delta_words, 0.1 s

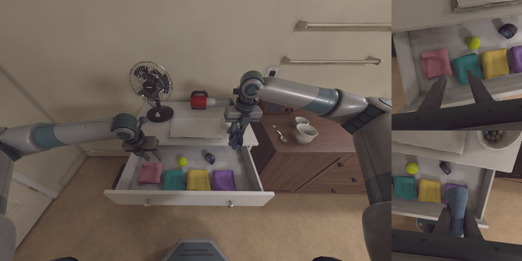R 179 446 404, 0 100 0, 100 0 1, 23. L -206 545 365, 10 98 18, 99 -10 -3, 52. Base. Head 0 44. Camera 786, 0 70 72, 100 0 0

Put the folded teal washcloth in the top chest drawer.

R right 0 tipaway 0 close 1 L left 19 up 44 away 10 tipnear 2 tipleft 4 B500500500
